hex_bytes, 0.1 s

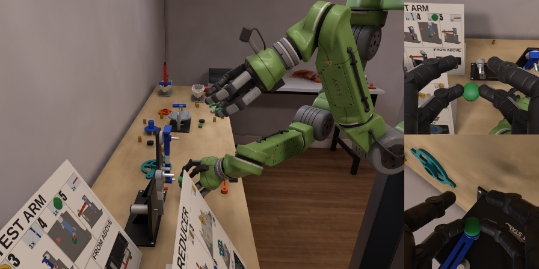R -29 502 806, -64 58 51, -2 65 -76, 33, tips 18 -24 147, 18 24 146, -18 16 145, -18 -16 145. L 36 181 599, -79 62 1, 1 0 100, 33, tips 18 25 147, 18 -24 147, -18 -16 145, -18 16 145. Base. Camera 1375, 1 39 92, 100 -3 0

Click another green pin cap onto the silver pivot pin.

7E5806819800800800BD3800800800800800800800800800800800800800800800800800800BD6800800800800800800800800800800800800800800800
